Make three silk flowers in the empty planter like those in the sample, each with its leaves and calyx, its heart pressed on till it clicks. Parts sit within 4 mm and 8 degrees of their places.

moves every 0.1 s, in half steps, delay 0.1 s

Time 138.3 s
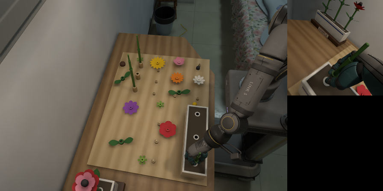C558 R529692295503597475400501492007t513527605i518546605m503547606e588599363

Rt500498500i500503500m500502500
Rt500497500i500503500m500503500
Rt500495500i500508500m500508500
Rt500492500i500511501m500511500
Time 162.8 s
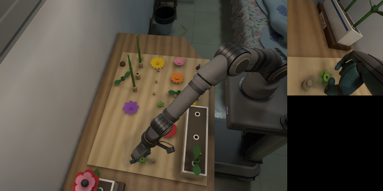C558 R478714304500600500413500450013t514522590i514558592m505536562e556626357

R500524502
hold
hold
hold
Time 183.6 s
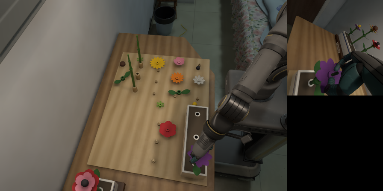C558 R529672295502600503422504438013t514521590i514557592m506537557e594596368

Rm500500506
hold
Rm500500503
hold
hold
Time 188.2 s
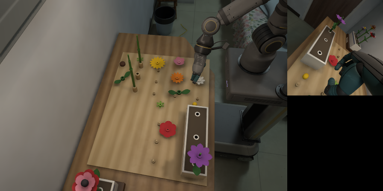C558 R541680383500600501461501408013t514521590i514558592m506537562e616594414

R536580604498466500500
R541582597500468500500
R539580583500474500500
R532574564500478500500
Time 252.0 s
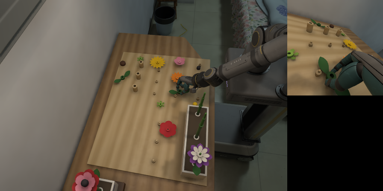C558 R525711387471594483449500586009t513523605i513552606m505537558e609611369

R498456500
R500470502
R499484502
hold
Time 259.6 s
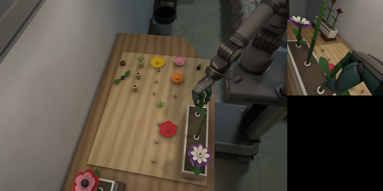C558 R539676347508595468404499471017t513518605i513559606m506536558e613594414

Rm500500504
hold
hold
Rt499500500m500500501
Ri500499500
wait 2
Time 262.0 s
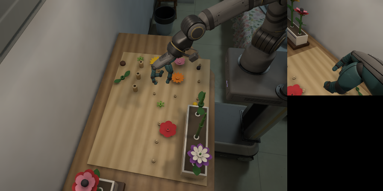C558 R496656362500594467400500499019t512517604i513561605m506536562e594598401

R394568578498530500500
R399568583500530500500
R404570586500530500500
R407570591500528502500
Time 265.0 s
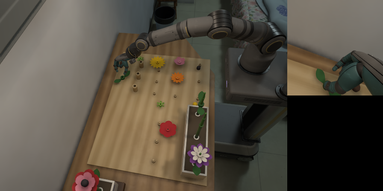C558 R452701412485594470410500545019t512517604i513561605m506536562e557632406

R498554515
R499558513500502500500
R500552508
R500540502
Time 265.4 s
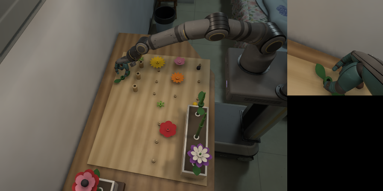C558 R452711414485594470411500546019t512517604i513561605m506536562e555637407

R500528502
R500516502
hold
hold
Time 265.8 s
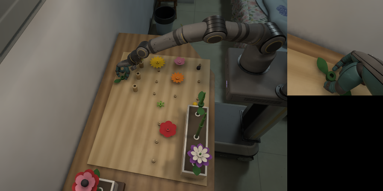C558 R452715414484594470411500546019t512517604i513561605m506536562e554639408

hold
Rt500504500i500495500
hold
Rt500504500i500495500
Rt500503500i500495500
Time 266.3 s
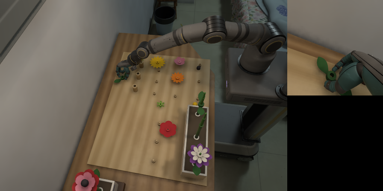C558 R452715414484594470411500546014t513521604i513557605m506536562e554639408

Rt500503500i500495500
Rt500503500i500495500
Rt500499500i500498500
Rt500503499i500496498
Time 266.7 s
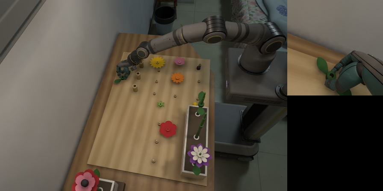C558 R452715414484594470411500546010t513523604i513554606m506536562e554639408

Rt501506499i501493498m500500497
Ri501494498
R500494502t501507499
R500486502m500500497
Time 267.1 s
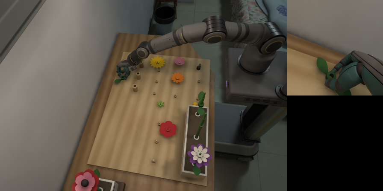C558 R452715414484594470411500546009t513523604i513552605m506536559e554639408

R500472502
R502460500i501494499m500500497
R502454500
R500454502
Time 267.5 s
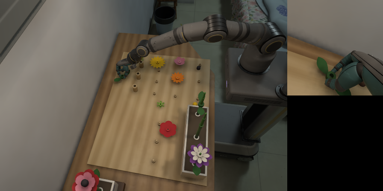C558 R452710414484594470411500546008t513523604i513552605m506537557e555636407

R500464502t500506498m500501498
hold
hold
hold
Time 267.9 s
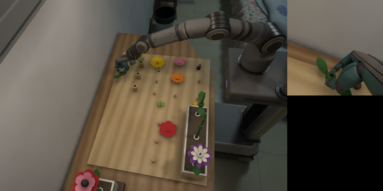C558 R452705414484594470411500546008t513524604i513552605m506538555e556634407

hold
R506488499500498500500
R515474492
R535452477500494500500
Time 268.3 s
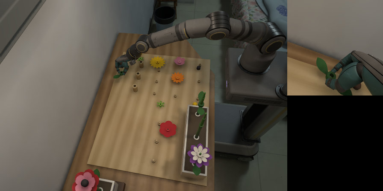C558 R452704413485594470411500545008t513524604i513552605m506538554e557632407

R556436461500492500500
R575422446500488500500
R587418437500486500500
R592418430500484498500
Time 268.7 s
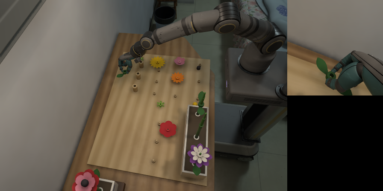C558 R463692405486594469408499540008t513524604i513552605m506538554e566618404

R593420427500482498500
R590422424500482498500
R590422422500480498500
R589422420500480498500
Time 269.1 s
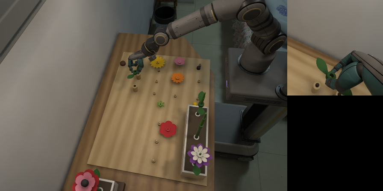C558 R478679392489594468405499531008t513524604i513551605m506538554e581605401

R589422418500478498500
R587424419500478498500
R584426417500478498500
R582426416500480500500
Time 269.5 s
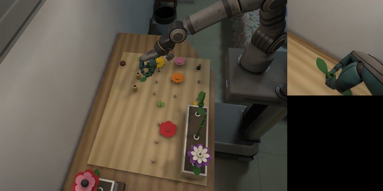C558 R492666378493594467402500519008t513524604i513551605m506538554e595598402

R582426414500480500500
R581426410500480500500
R581428410500478498500
R578428406500478498500
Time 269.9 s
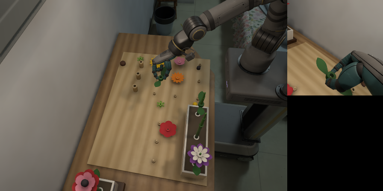C558 R506654362497594466400499507008t513524604i513551605m506538554e605595407

R578430406500480498500
R575430405500480500500
R575432403500482500500
R574432399500482500500
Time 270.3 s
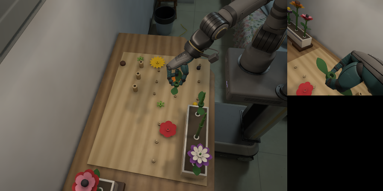C558 R518643346501594466400500496008t513524604i513551605m506538554e609594409

R571436398500484498500
R568442399500484498500
R561452406500486500500
R547472424500490500500
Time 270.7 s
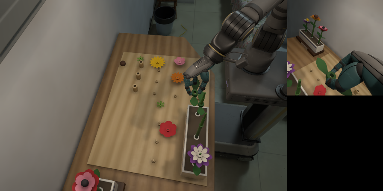C558 R530633329505594467401500487008t513524604i513551605m506538554e609595406

R532494447
R517516471
R505526488498498500500
R502524500
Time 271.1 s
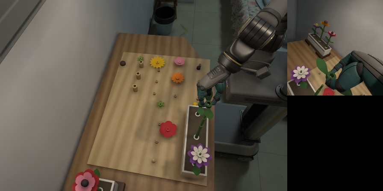C558 R534634321505594467401500485008t513524604i513551605m506538554e608595403

hold
hold
hold
hold
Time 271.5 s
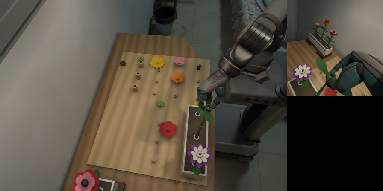C558 R534635321505594467401500484008t513524604i513551605m506538554e608595403

hold
R497498503
hold
hold
R497500505
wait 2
R499498502
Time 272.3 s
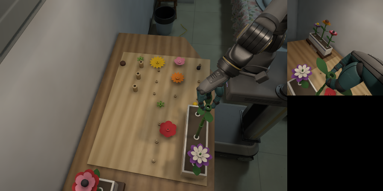C558 R534636321505594467401500484008t513524604i513551605m506538554e608595403

hold
R500504502
R501518504500502502500
R503532503499504504500
R503544503
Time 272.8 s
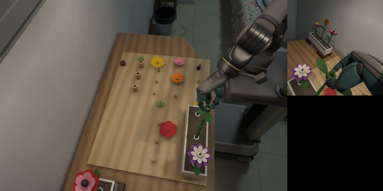C558 R534639322503594467401498485008t513524604i513551605m506538554e608595404

R501546504500502500500
R499542502501500496500
R492538502503500487500
R490536500505500478500
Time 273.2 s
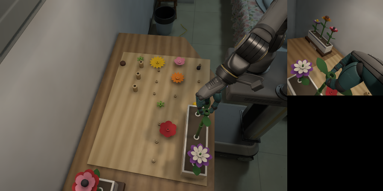C558 R534646322506594467401502486008t513524604i513551605m506538554e608595403

R488536501503500472500
R490532502504500476500
R494526501502500483500
R499522502500500494500
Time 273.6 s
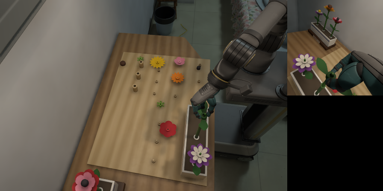C558 R533651321519593469402515486008t513524604i513551605m506538554e604597398

R501518504499500502500
R503514505497500513500
R505510505497500521500
R509510504497500528500
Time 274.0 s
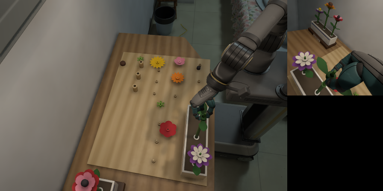C558 R533653322514594468401509486008t513524604i513551605m506538554e606596400

R509512502496500524500
R507512502496500517500
R502512501
hold
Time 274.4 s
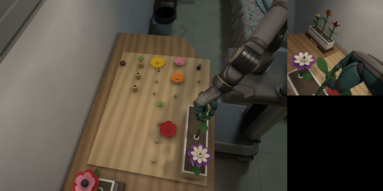C558 R534656322502594467401498486009t513523604i513552606m506538554e608595402

hold
hold
hold
R499510504
R499522504
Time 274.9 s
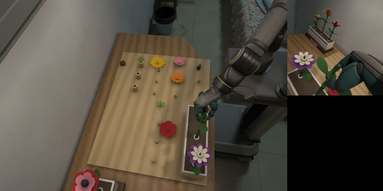C558 R534657322502594467401497486009t513523604i513552606m506538554e608595402

R499540502
R499548502
R499546502
R499534502t501504499i501495498
